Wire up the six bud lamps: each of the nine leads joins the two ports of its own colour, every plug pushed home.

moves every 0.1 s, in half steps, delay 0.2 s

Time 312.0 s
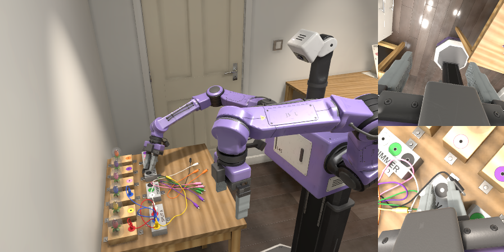C528 R437708529471581449412498547023e528640589 L518628383500600500464500593094e601580397

R499478503523488488500
R496472502538482483500
R493472504552478479500
R491476504560474477500
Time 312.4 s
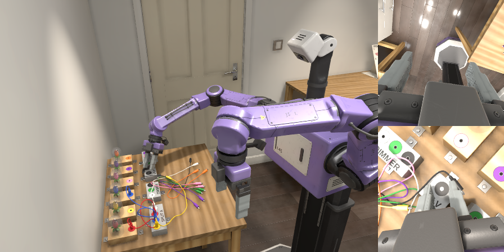C528 R438706530477586454410499543028e525637585 L518628383500600500464500593094e601580397

R489478505564472477500
R490482507568472480500
R489486505570472483500
R489490505572470487500
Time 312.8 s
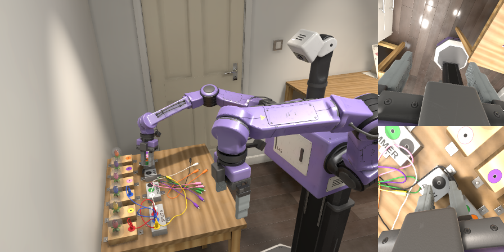C528 R436702531494598484404499528028e515631568 L518628383500600500464500593094e601580397

R488492504572470488500
R486494503572470493500
R487498502572470496500
R487502502572470500500e496540402
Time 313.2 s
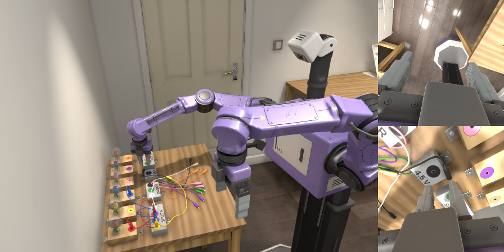C528 R434700532502598520401499513028e510631551 L518628383500600500464500593094e601580397

R489504501572470502500e501548412
R491510500567472505500
R492512497561474505500
R495514498550478506500
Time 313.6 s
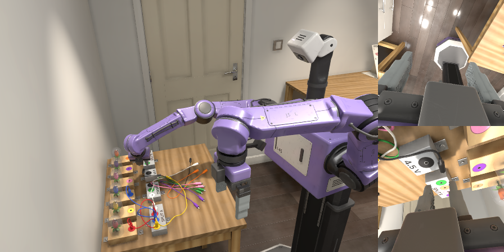C528 R432700532495578562400500493028e509639530 L518628383500600500464500593094e601580397

R496514497539482507500
R497508499523490506500
R500506500
hold
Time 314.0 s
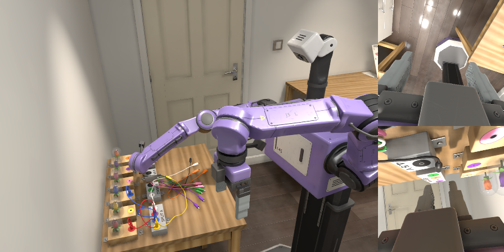C528 R431702532484557581402500480028e510644524 L518628383500600500464500593094e601580397

hold
hold
R499508503502500499496
R498518505502502499500
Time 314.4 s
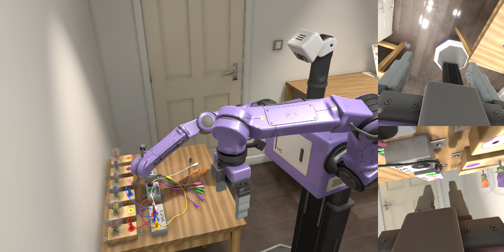C528 R431703532482555582402500479028e510644524 L518628383500600500464500593094e601580397

R498530505
R498534505499504498500
R499532503
R501526502
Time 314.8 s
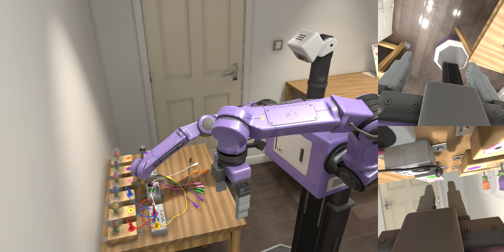C528 R431706532483554582402500480024e512650521 L518628383500600500464500593094e601580397

R500516500
hold
R500502500
hold
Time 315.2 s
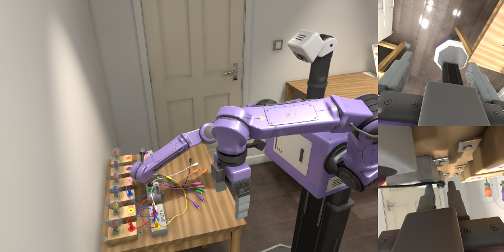C528 R431710533485555582402501481024e513655519 L518628383500600500464500593094e601580397

R500500500500500500476
hold
hold
hold
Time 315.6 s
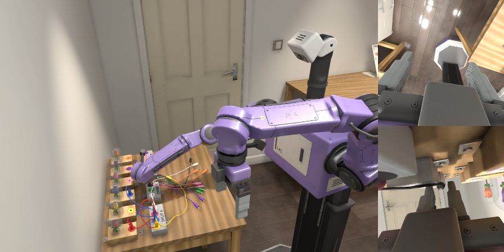C528 R431710533485555582402501481023e513656518 L518628383500600500464500593094e601580397

hold
hold
R500488500486504498500
R500474500469510495500
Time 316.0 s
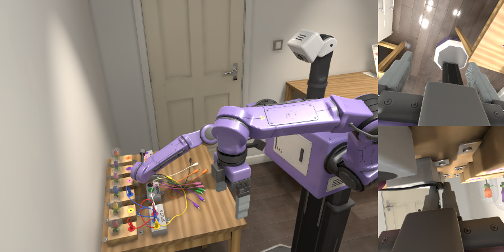C528 R431711533485555582402501481010e513656518 L518628383500600500464500593094e601580397

R502460499450518494500
R505458497437524494500
R507460496428530494500
R511464495422532496500
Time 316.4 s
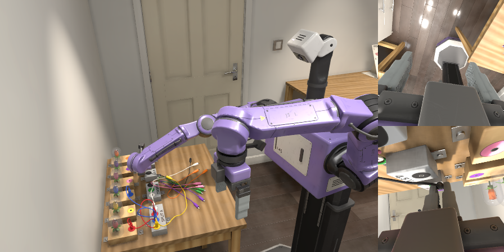C528 R431705532493573568401500489010e510644527 L518628383500600500464500593094e601580397

R513472494420534500500e496446614
R515478495419536504500e505454631
R518486496419536509500
R518490496421536512500
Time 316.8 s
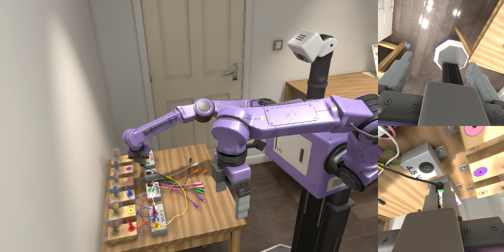C528 R433700531502596529400500509010e509634545 L518628383500600500464500593094e601580397

R518498496421536517500
R518504496421534521500
R519514497427532523500
R518522500434530524500
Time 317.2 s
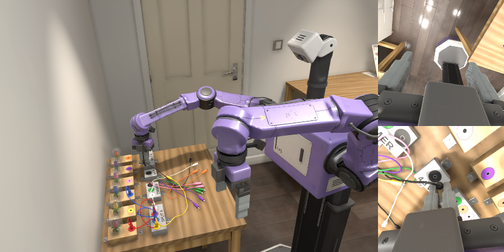C528 R435700531494598483405499530010e516631570 L518628383500600500464500593094e601580397

R513532500447524520500
R510538502462518517500
R505530502477510512500
hold
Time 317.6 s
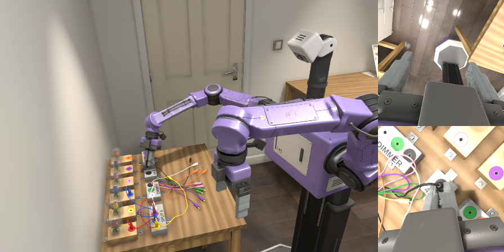C528 R438704531479587456410500544010e524636585 L518628383500600500464500593094e601580397

R500504500496502502500
hold
hold
hold
hold
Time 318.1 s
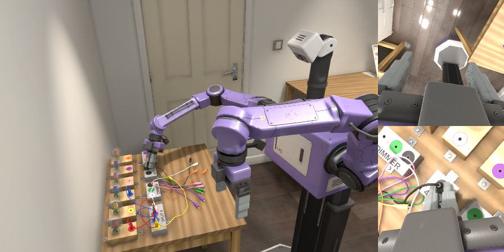C528 R438706531474583450412500547010e528639589 L518628383500600500464500593094e601580397

R500506500
R502512499
R502516499
R500518500
R500520500
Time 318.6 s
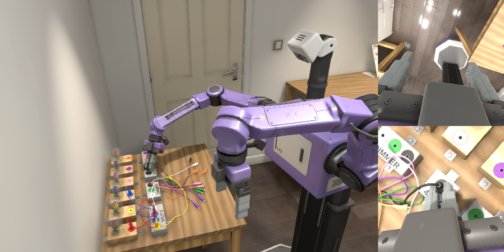C528 R438708531474583450412500547010e527639589 L518628383500600500464500593094e601580397

R500524500
R500530500502500499500
R500534500
hold
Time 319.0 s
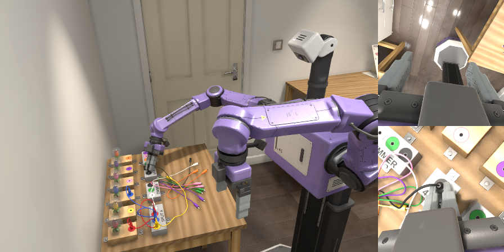C528 R438710531473582450412500547010e527640589 L519628383499600500464500593094e601580397

hold
hold
R499512503502500499500
R500502504500500500511
R500500504
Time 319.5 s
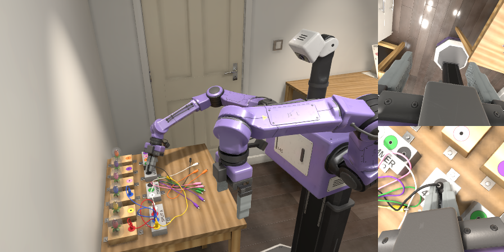C528 R438711531472582450412499547010e527640588 L519628383499600500464500593094e601580397

hold
hold
R503492501
R505474506502498499500e510500511
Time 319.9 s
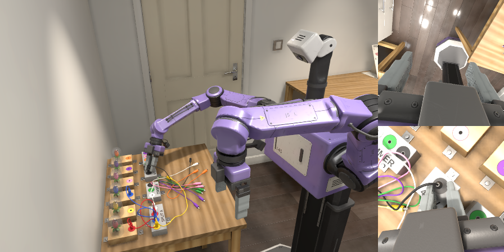C528 R438711531473582450412499547021e527640589 L518628383500600500464500593094e601580397

R512450514505494497500
R522428518514484493500
R531418518526470489500
R537428511538458488500
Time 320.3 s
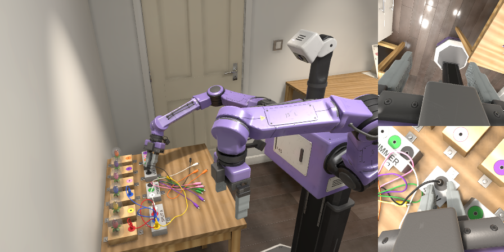C528 R440704533476584451410499544021e529639591 L518628383500600500464500593094e601580397

R537448502548450485515
R535468494554448487500
R532480488555446490500
R531488487558446496500
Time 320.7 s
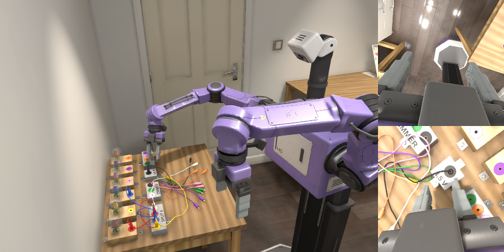C528 R446694534493595470402499518036e526633586 L518628383500600500464500593094e601580397

R533492486558446500500
R531496487559448506500e480476461
R531500487559450511500
R531504487559450515500
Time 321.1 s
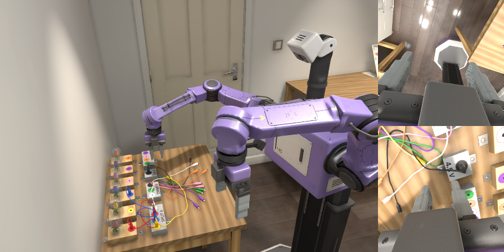C528 R452693531499600503401499486036e521627578 L518628383500600500464500593094e601580397

R531506487558452518500
R531510487556452523500
R531514487555454529500e492486475
R532522484554454531500e489494474
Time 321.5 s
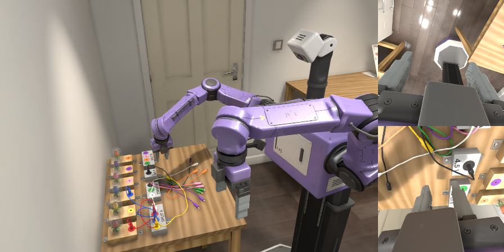C528 R456694529486594531408500461036e519624574 L518628383500600500464500593094e601580397

R532530484551456535500
R529544486544460534500
R525556488536464531500
R516562492526472525500
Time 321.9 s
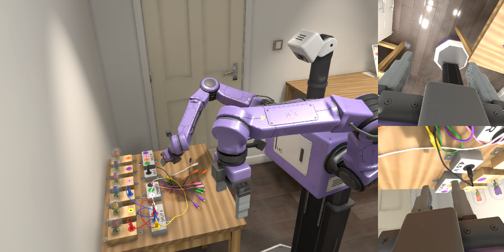C528 R462698527458575551422500437036e518622569 L518628383500600500464500593094e601580397

R511558495515480517500e483528470
R505540497e489524483
R504520498504496503500e495514494
hold
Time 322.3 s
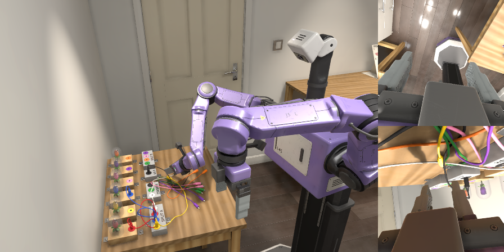C528 R465708525440559553434500425036e514626562 L518628383500600500464500593094e601580397

R500500500500500500500
R500500500
R499500503500500500482
R501500511501502502500
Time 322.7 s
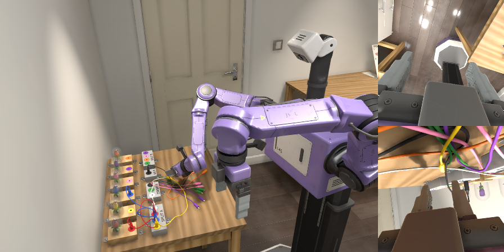C528 R465709525439559553434500425036e514627562 L518628383500600500464500593094e601580397

R501502520502502504500
R498508528
R494516528501502502500
R488522521
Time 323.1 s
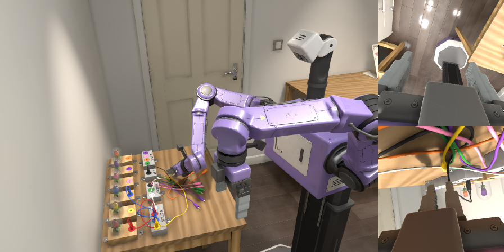C528 R465710528439558554434500425018e514627563 L518628383500600500464500593094e601580397

R486524512
R484518499
R485510487
R483504479
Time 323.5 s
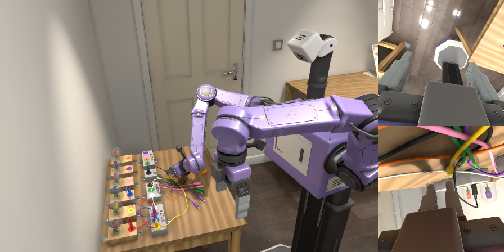C528 R462713531439557555433500426018e514629563 L518628383500600500464500593094e601580397

R485502479
R492506479e493510481
R501510484e495514489
R507514487e496512491
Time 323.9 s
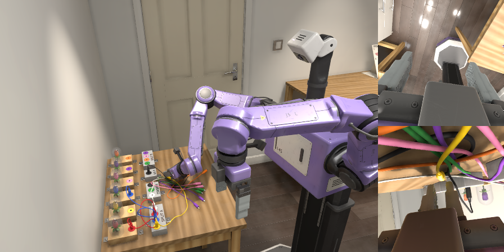C528 R460714528439557555433500426018e513629560 L518628383500600500464500593094e601580397

R509516491
R510514493
R509512496
hold
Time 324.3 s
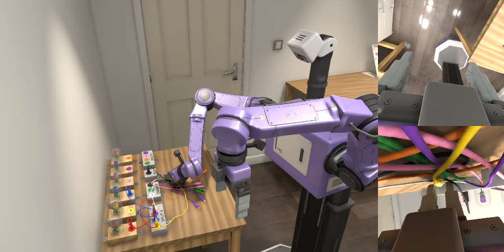C528 R461716525439557555433500426018e512631558 L518628383500600500464500593094e601580397

hold
hold
R500502500500500500482
hold
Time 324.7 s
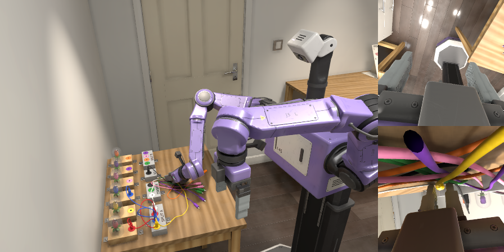C528 R462717525439557555433500426018e511632557 L518628383500600500464500593094e601580397

hold
hold
hold
hold
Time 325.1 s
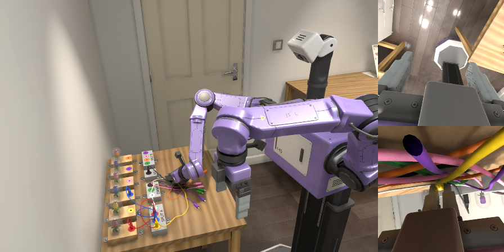C528 R462717525439557555433500426011e511632557 L518628383500600500464500593094e601580397

R501500502499500498510
R501500502499500498507
R500500500
hold
R502500499
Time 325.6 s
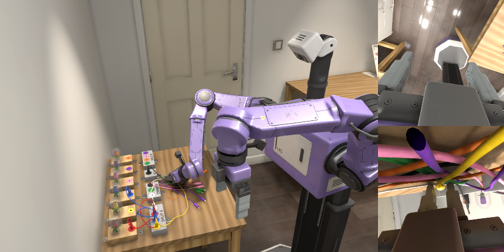C528 R462717525439558555433500426021e511632557 L518628383500600500464500593094e601580397

R506500495
hold
hold
hold
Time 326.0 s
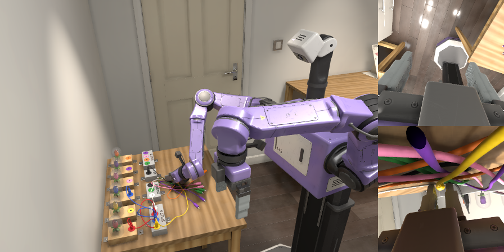C528 R462717525439558555433500426018e511631557 L518628383500600500464500593094e601580397

R502502499
R502502499500500500482
hold
R502500499
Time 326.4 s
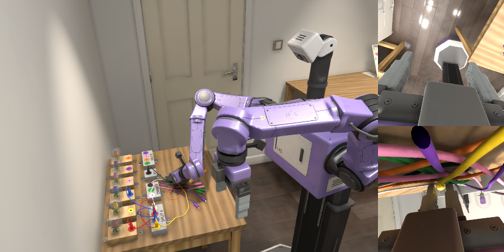C528 R462717524439558555433500426011e511631557 L518628383500600500464500593094e601580397

hold
hold
hold
R502500499500500500510
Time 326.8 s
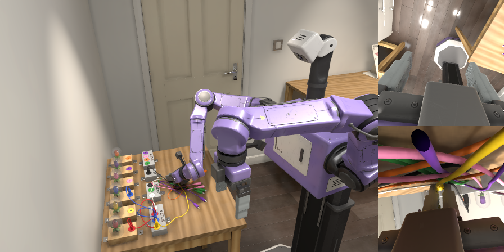C528 R463717524439557555433500426010e511631557 L518628383500600500464500593094e601580397

R500500500500500500507
hold
R500502500
hold
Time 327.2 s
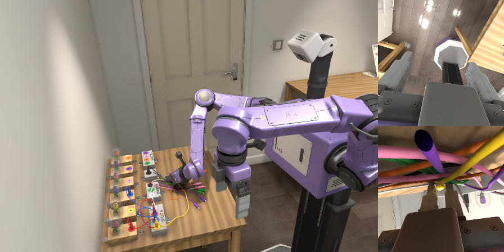C528 R463717524439557555433499426017e511631557 L518628383500600500464500593094e601580397

R503500496
R506498495
R506500495
hold
hold
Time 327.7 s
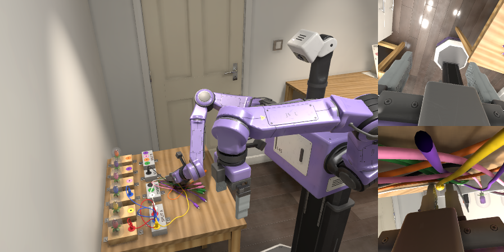C528 R463717524439557555433499426017e511631556 L518628383500600500464500593094e601580397

hold
R502502499500500500482
hold
hold
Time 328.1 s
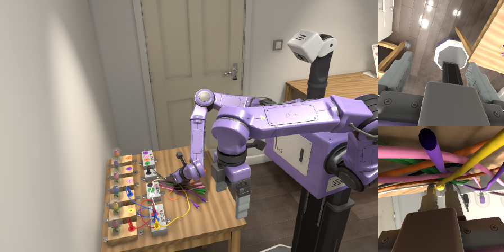C528 R463717524439557555433499426018e511631556 L518628383500600500464500593094e601580397

hold
hold
hold
R500500500499500498510
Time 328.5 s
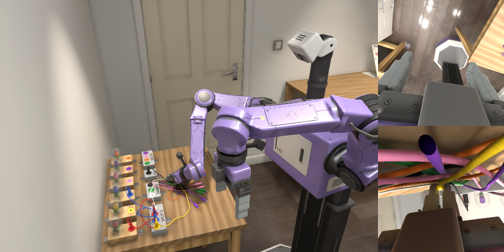C528 R463717523439557555433499426010e511631556 L518628383500600500464500593094e601580397

R500500500499500498507
hold
hold
R502500499
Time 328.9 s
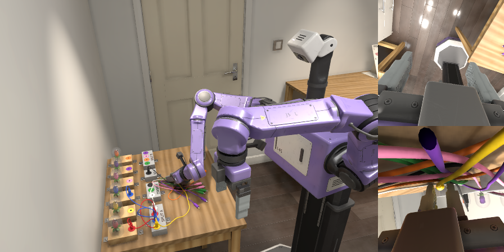C528 R463717523439557555433499426017e511631556 L518628383500600500464500593094e601580397

R505500497
R506500495
hold
hold
R502502499
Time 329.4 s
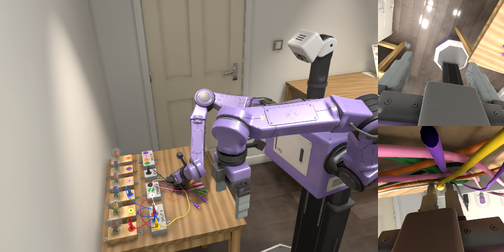C528 R464717523439558555433499426017e511631555 L518628383500600500464500593094e601580397

R502502499500500500483
hold
hold
hold
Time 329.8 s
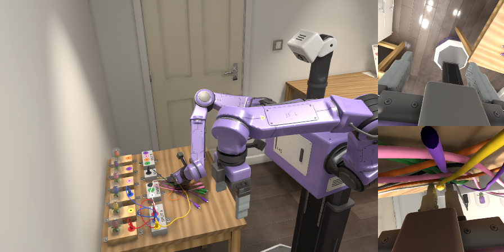C528 R464717523439557555433499426011e511631555 L518628383500600500464500593094e601580397

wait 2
R501500502500500500510
R499498503
R499490503
R499478503
R501462502e507484519
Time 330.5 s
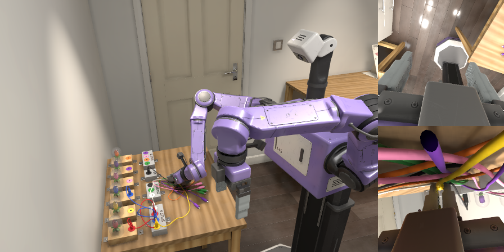C528 R464717523439557555433499426010e511631555 L518628383500600500464500593094e601580397

R500454500500500500516
R500456500
R500466500
R500478500
